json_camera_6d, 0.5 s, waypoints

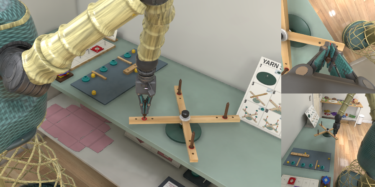R 18 57 1535, -2 80 60, -100 -3 -1, 4. Base. Camera 1109, 2 -80 -60
{"arm": {"position": [0.018, 0.057, 1.535], "rotation": [-0.011, 0.602, -0.799, -1.000, -0.026, -0.005], "gripper": 0.004}, "base": [0.000, 0.000, 0.000]}

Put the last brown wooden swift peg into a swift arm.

{"arm": {"position": [0.018, 0.068, 1.543], "rotation": [-0.012, 0.593, -0.805, -1.000, -0.025, -0.004], "gripper": 0.000}, "base": [0.000, 0.000, 0.000]}
